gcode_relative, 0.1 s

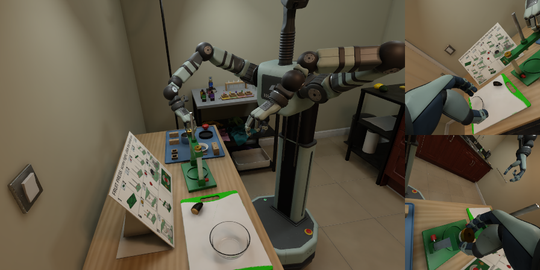R 530 -137 1048, -2 -1 -100, -16 99 0, 25, tips 12 19 104, 20 57 105, 5 57 105, -8 34 55. L 468 234 1161, 7 -11 -99, -98 18 -9, 40, tips 13 -13 104, 19 -65 105, 5 -66 105, -9 -34 55. Base. Camera 999 756 1529, -46 -77 -45, -84 54 -7

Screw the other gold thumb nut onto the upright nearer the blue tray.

T1 G91 G1 X0.0 Y0.0 Z0.0 A-0.1 B0.0 C-10.4 S9.2
T2 G91 G1 X-0.6 Y-0.3 Z0.3 A0.0 B0.0 C0.0 S40.1
